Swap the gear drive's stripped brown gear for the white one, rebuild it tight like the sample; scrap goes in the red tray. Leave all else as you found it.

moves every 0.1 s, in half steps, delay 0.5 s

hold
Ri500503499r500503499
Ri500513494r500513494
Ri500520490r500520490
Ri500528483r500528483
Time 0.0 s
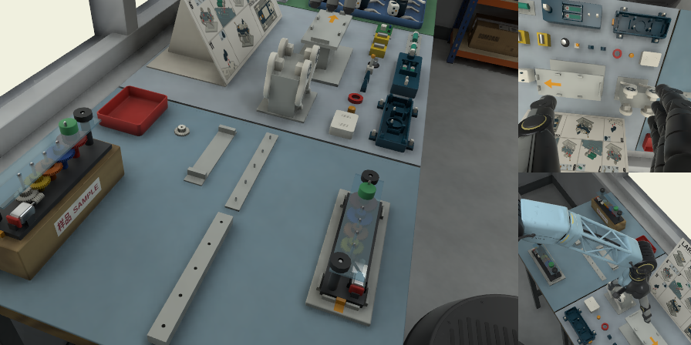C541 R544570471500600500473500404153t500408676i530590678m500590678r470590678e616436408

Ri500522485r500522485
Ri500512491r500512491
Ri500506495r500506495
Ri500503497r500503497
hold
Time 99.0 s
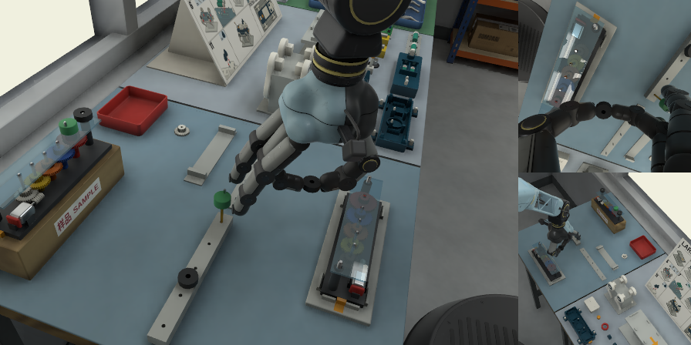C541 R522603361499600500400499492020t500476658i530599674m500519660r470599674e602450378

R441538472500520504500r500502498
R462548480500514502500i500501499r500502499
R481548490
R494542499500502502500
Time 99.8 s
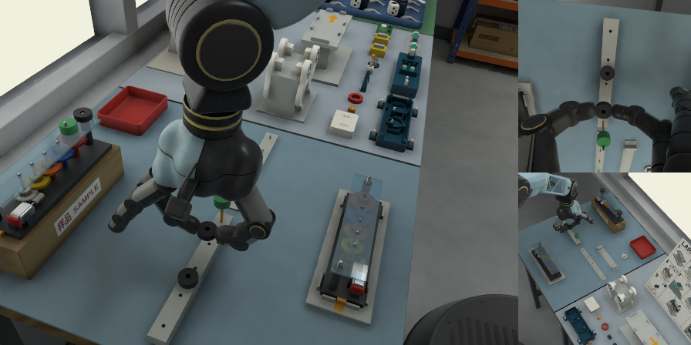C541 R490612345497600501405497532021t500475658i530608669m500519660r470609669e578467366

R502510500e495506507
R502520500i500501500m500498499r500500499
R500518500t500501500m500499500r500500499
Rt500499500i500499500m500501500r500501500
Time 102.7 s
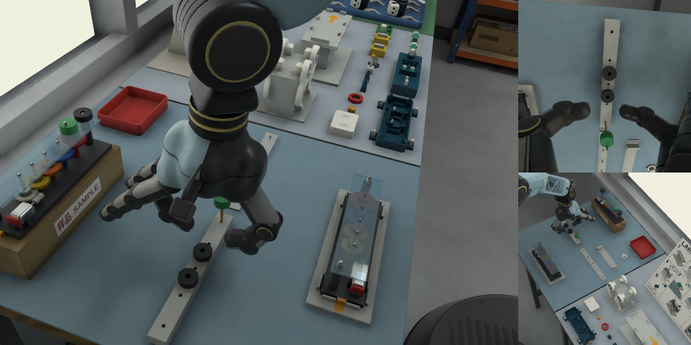C541 R493608346496600501406495533043t500466658i530625657m500532660r470625657e582464366

R607500519
R596502516
R574506512
R549510509500500496500
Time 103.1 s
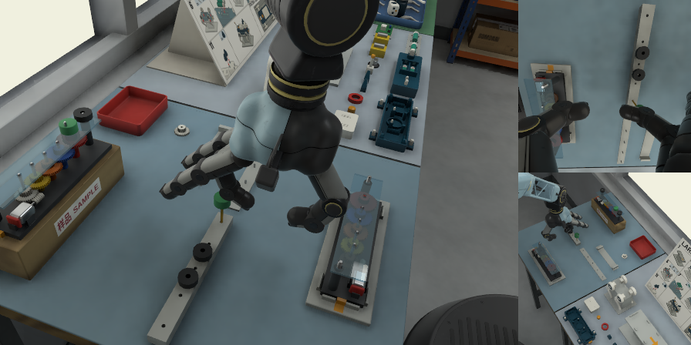C541 R513602349496600501406496533044t500466658i530625657m500532660r470625657e597452367

R525508505
R508504501
hold
hold
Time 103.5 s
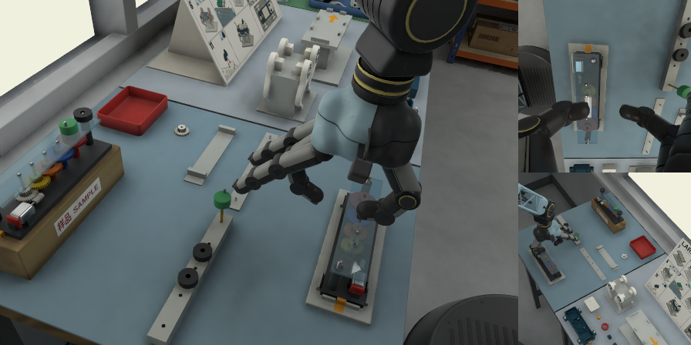C541 R535602353496600500406497533044t500466658i530625657m500532660r470625657e611444367

R500514500
R500528500e475514511
R498532500500498498500
R500526500
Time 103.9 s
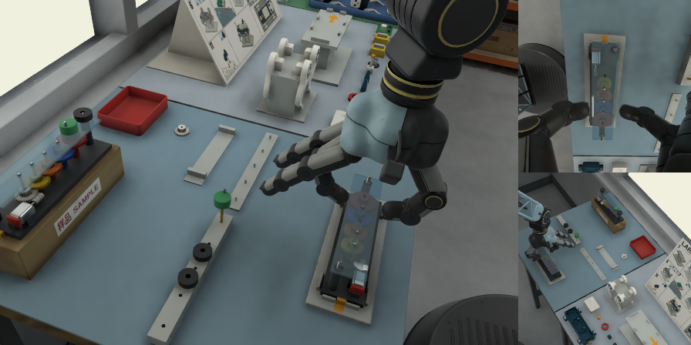C541 R542603354498600500405498533044t500466658i530625657m500532660r470625657e614443367

R502516500
hold
hold
Rt500504500m500498500
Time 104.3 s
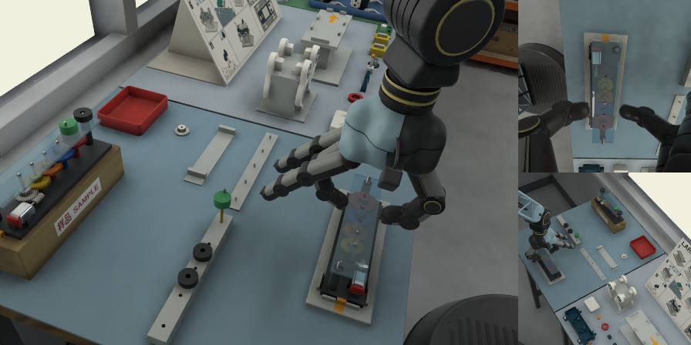C541 R542606354498600500405498533044t500466658i530625657m500532660r470625657e611444368

Rt500507500m500495500
Rt500506500m500495500
Rm500495500
Rt500500499i500498502m500497498r500498501
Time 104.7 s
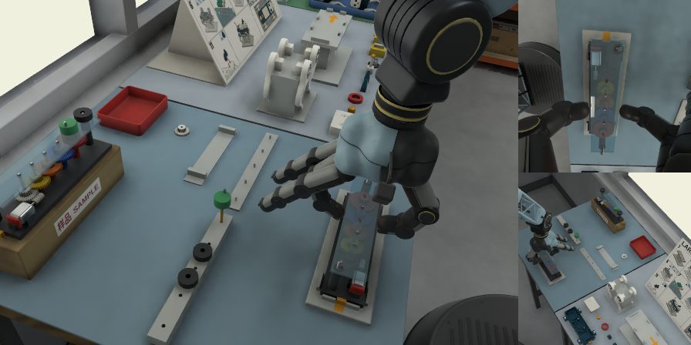C541 R542610354499600500405499532044t500466658i530625657m500532660r470625657e608446369

Rt500502499i500494505m500495498r500493506
Ri500493506r500493506
Rt500503499i500492506r500492506
Ri500492506r500492506
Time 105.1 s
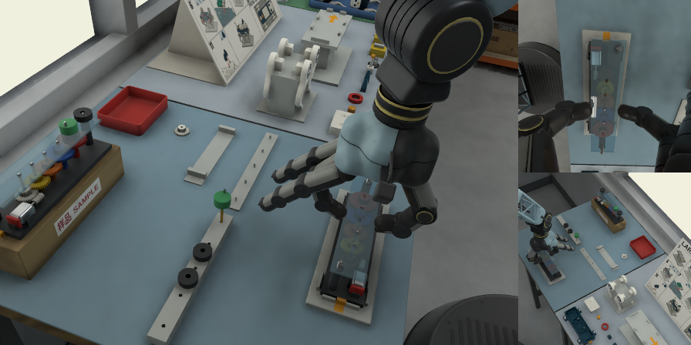C541 R542610354499600500405499532037t500470658i530625657m500530660r470625657e608446369

Ri500492506r500492506
Ri500492505r500492505
R500500500i500492505r500492505
R500492500i500492505r500494504e500492498
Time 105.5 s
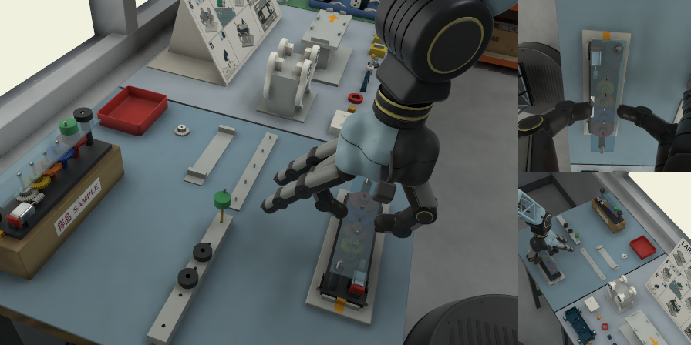C541 R542610354499600500405499532036t500470658i530620661m500529660r470620661e608446369

R500482500i500493504r500493504e498480498
R500476500e498474500
R500484500i500496502m500495499r500498501e498484500
Rr500498501
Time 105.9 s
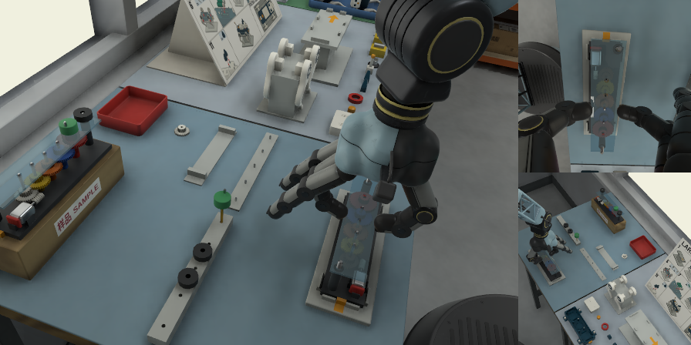C541 R542610354499600500405499532036t500470658i530611668m500529660r470610668e608446369

hold
hold
hold
R496486502
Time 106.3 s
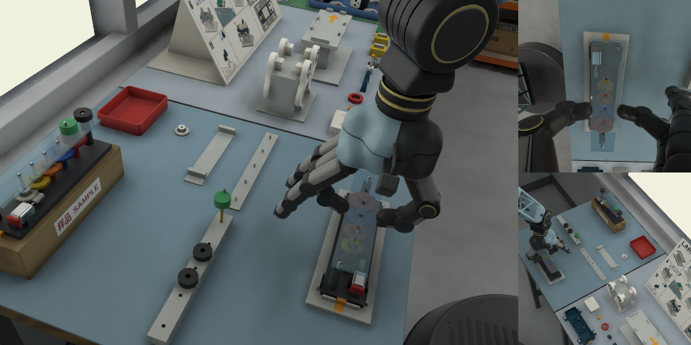C541 R542606354499600500405499532036t500470658i530602673m500529660r470602673e608442368

R491476509
R476478525
R458488543
R438496559
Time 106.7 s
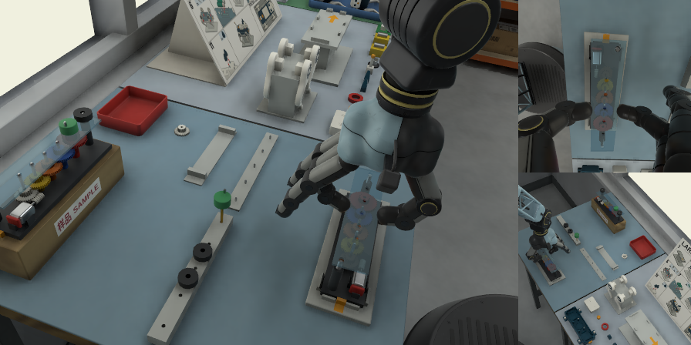C541 R542606354499600500405499532036t500470658i530600674m500528661r470600674e608442368

R429498570
R425500572
R425500574
R427500572
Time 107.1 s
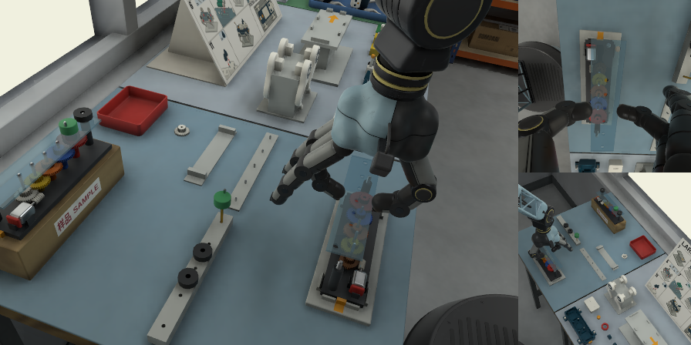C541 R539602358499600500405499532036t500470658i530600674m500528661r470600674e610441369

R427500574502502502500
R425500572
R425500572e464538542
R425504572500500502500
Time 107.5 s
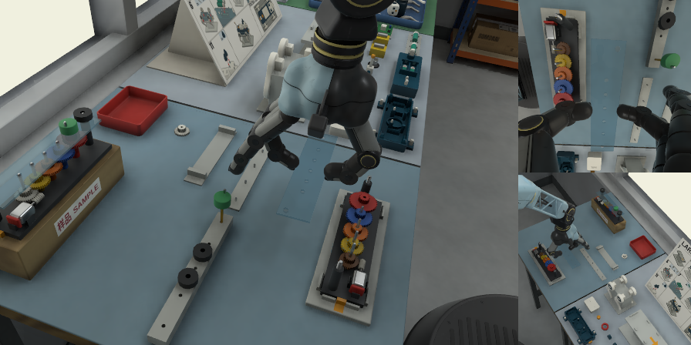C541 R524602372500600500405500532036t500470658i530600674m500528661r470600674e603446377

R429510570
R438520561
R451532547
R469544529
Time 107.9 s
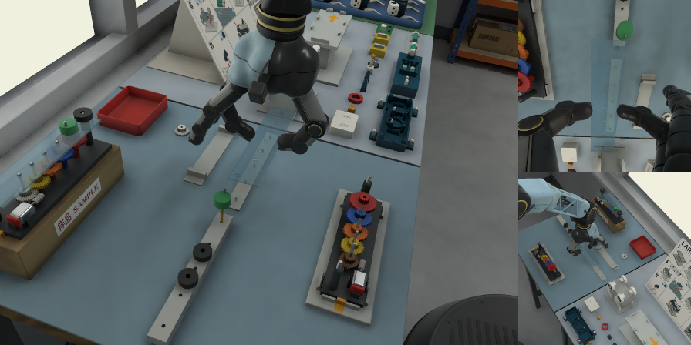C541 R508602387499600500405499532035t500470658i530600674m500528661r470600674e595453384

R487550513
R496548502
R500540500
R502526500
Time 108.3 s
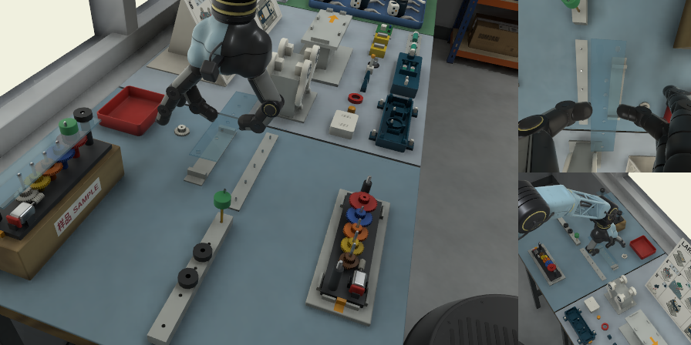C541 R493605401499600500405499532035t500470658i530600674m500528661r470600674e586463393

hold
hold
hold
R500510500
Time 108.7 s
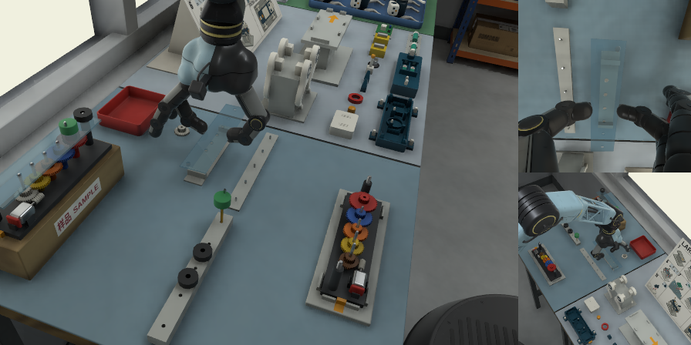C541 R490615404499600500405499532035t500470658i530600674m500528661r470600674e580470396

R500520500i500501500m500496498r500501499
R500518500t500501500i500501500m500499500r500501500
Rt500499500i500499500m500501500r500501500
Ri500499500r500499500
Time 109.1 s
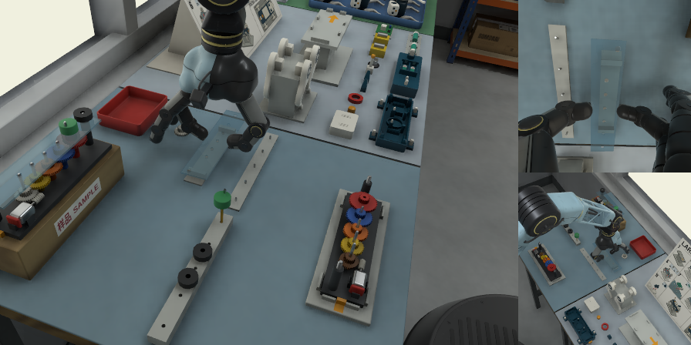C541 R491617404499600500405499532035t500470658i530600674m500528661r470600674e579471396

Rt500498500m500502500
Rt500497500i500508496m500503500r500506496
Rt500496500i500514491m500503500r500515491
Ri500518488r500516490
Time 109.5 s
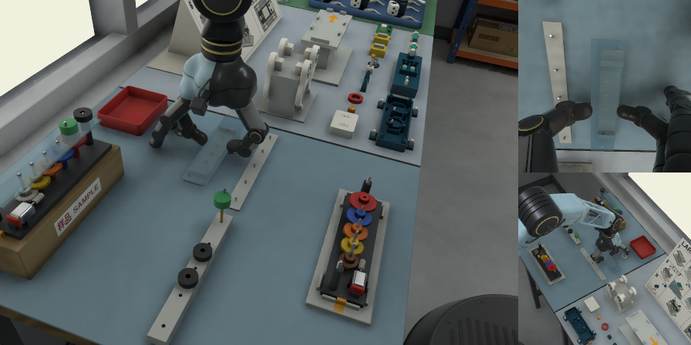C541 R491620404499600500405499532036t500470658i530601674m500528661r470601674e577473396

Ri500515490m500501499r500514490
Ri500510493r500511492
Ri500506495r500508493
Ri500503497r500505496
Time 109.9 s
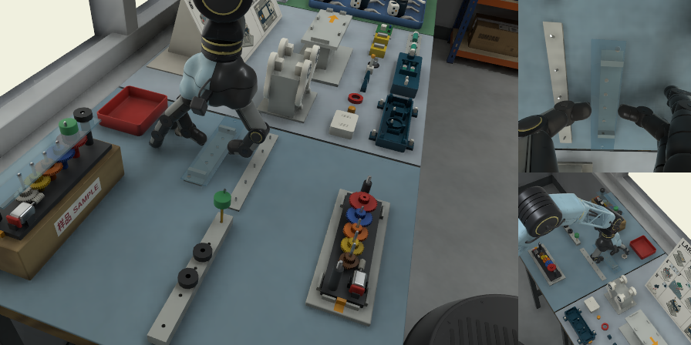C541 R491620404499600500405498532040t500468658i530604672m500531661r470603672e577473396

Ri500505496
hold
Ri500504497r500501499
Ri500501499
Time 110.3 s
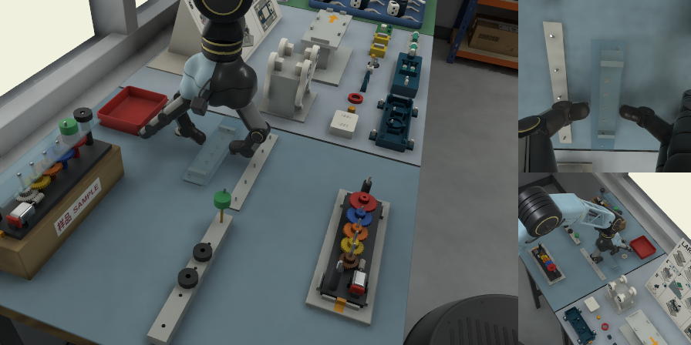C541 R491620404498600500405498532044t500465658i530622660m500532660r470621660e577473396

hold
R500496500t500503500m500499500
R500478500t500507500m500495500
R502458498t500510500m500492500
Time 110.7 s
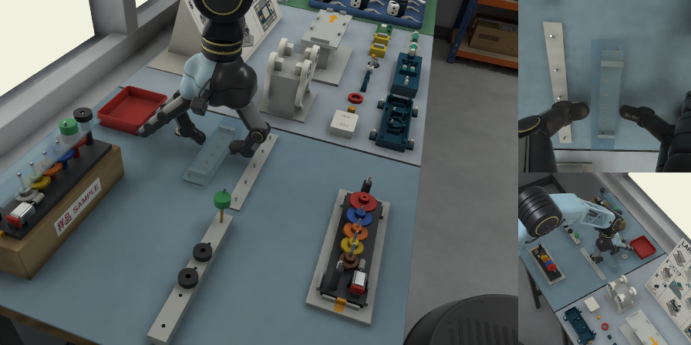C541 R491620404499600500405498532044t500465658i530624657m500532660r470624657e577473396

R508444495t500512500m500489500
R517442490t500507500m500493500
R538450476t500499499i500500499m500498499r500497503
R558458462500500500500i500502498m500499500r500500501
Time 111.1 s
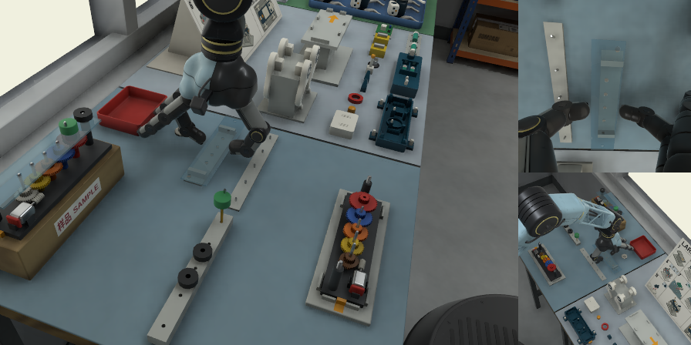C541 R491619404499600500405499532042t500466658i530623659m500532660r470625657e577473396

R573470450t500499500m500496501
R581480447500500500500t500503500m500496501e553448472
R585490445500500500500t500505500m500496500e551452472
R585494445500500500500t500501500m500499499e549456469
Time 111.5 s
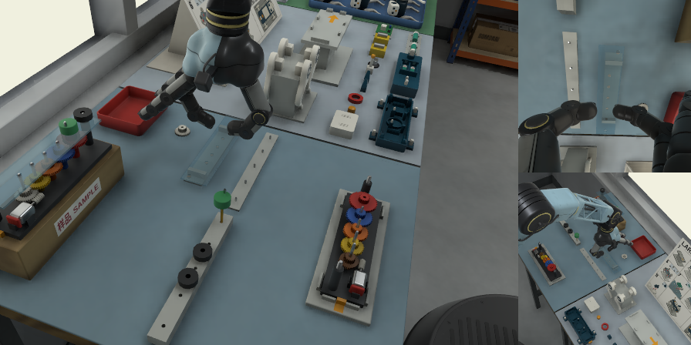C541 R493608402498600500405498532022t500477658i530623659m500522660r470625657e583466394

R584498443500500500500t500501499i500501499m500497498r500499501e547462467
R584500443t500501500i500503497m500499500r500501499e545464467
R584500443t500499500m500500501e545466467
R585500445500500500500t500501500i500502498m500498500r500499500e545468467
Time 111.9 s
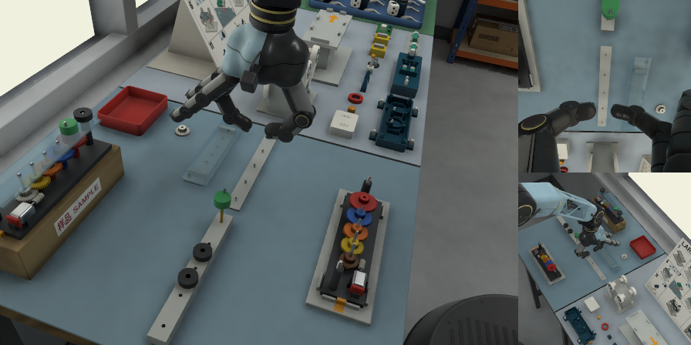C541 R509603392497600501405497532020t500476658i530621660m500519660r470624658e594455388

R579502447i500504496m500501500r500502498
R571502452i500504497m500499500r500502498
R553506464t500503500i500505496m500501500r500503497
R536510476t500502500r500505496
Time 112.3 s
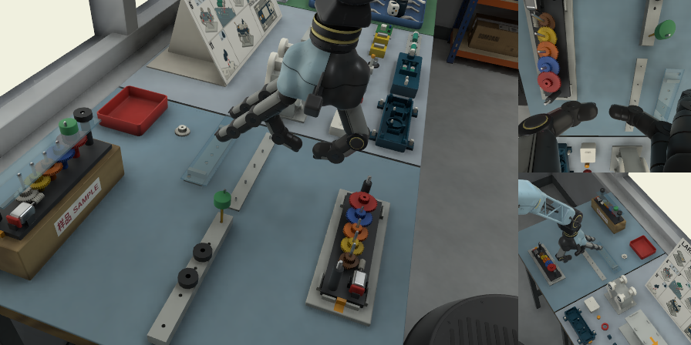C541 R527602380496600501406496532016t500478658i530621660m500517659r470623659e604446381

R517508490
R506502497
R502500500i500502498
R500500500500502500500
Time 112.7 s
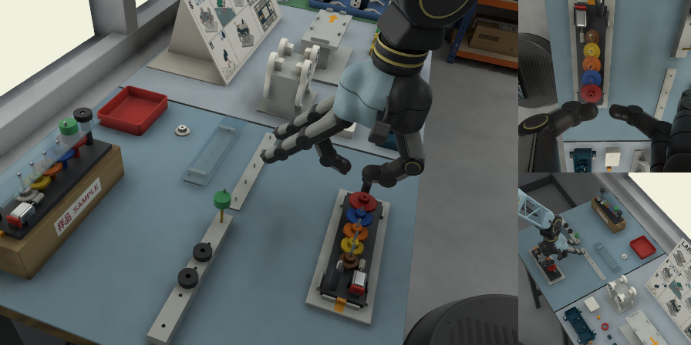C541 R543603369495600502406495532015t500478658i530622660m500517660r470621661e613440374

hold
hold
R500514500
R500530500
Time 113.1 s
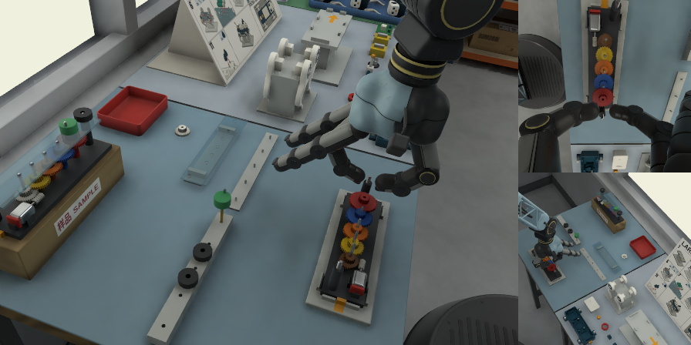C541 R546604367496600502406496532014t500480658i530623658m500517660r470623659e615439372

R500536498
R500528500
R502516500
R500506500500498500500
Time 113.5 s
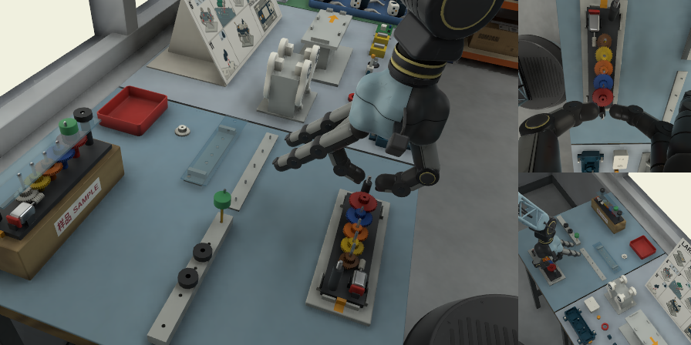C541 R546604367496600502406495533014t500480658i530623659m500517660r470623658e614439372

hold
Rt500502500i500502498m500499500
Rt500505500m500495500
hold
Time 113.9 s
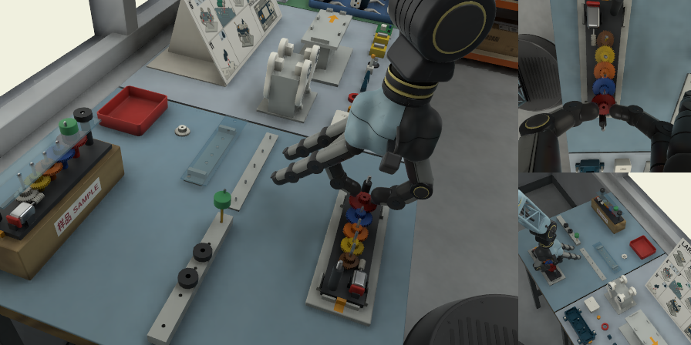C541 R546611367496600502406496533014t500480658i530623659m500517660r470623658e609442372

Rt500504500m500495500
Rt500504500m500495500
Rt500500499i500502498m500498499r500500499
Ri500499501m500497498r500498502
Ri500497502r500496503
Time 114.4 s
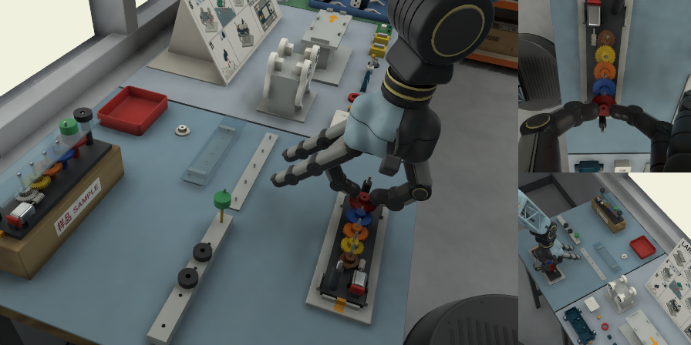C541 R546611367496600502406496533012t500481658i530622659m500516660r470623658e608442373

Rt500502499i500497503m500497499r500498502
Rt500503499i500497502r500498501
Ri500495504
hold
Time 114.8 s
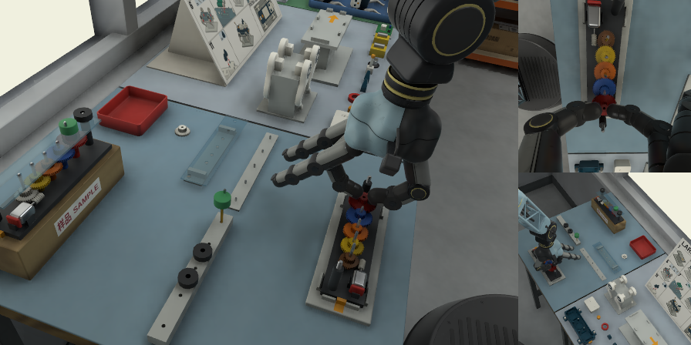C541 R546611367496600502406496533006t500484659i530622659m500513661r470623659e608442373

R500500500i500495503r500503498
R500492500e500494504
R500484500e500484504
R500482502i500498501e498482502
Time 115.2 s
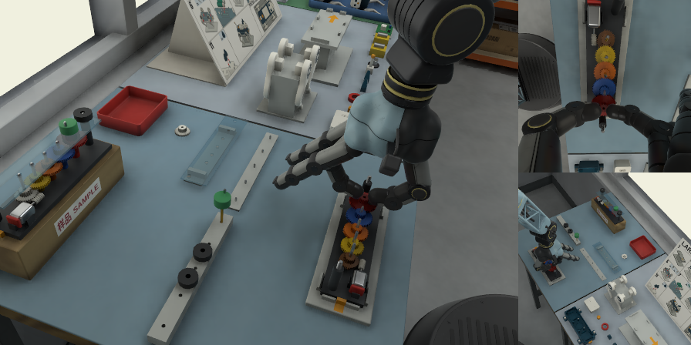C541 R546611367496600502406496533006t500483658i530618662m500513660r470616664e608442373

R500490500e498490500
R500498500e500498500
hold
hold
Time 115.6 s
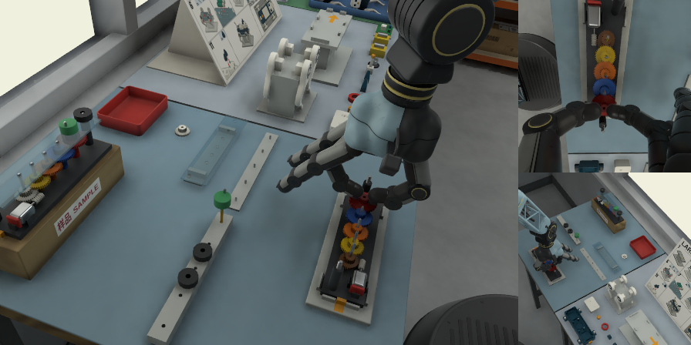C541 R546610367496600502406496532006t500483658i530612667m500513660r470614666e608442373

hold
R500484502
R498472504
R492472521
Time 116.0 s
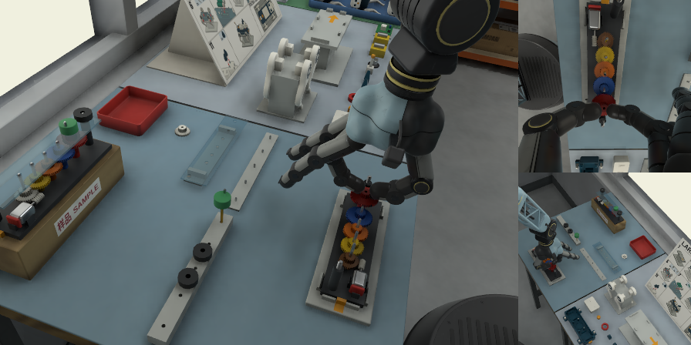C541 R546608367496600502406496532006t500483658i530610667m500513660r470616664e608439373

R484484542
R473494565
R467498584
R464500592
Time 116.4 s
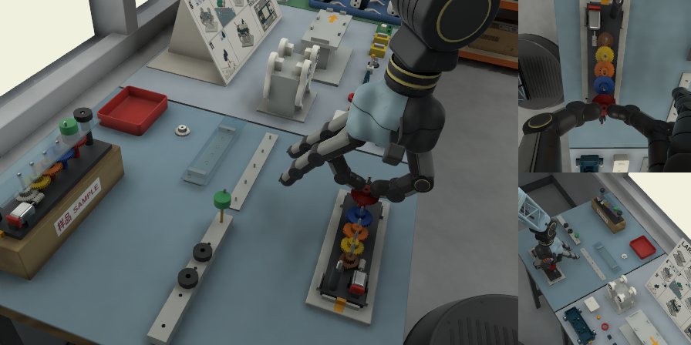C541 R546606367496600502406496533006t500483658i530610668m500513660r470616664e609439373

R464500592
R467506588
R468514580
R478526557
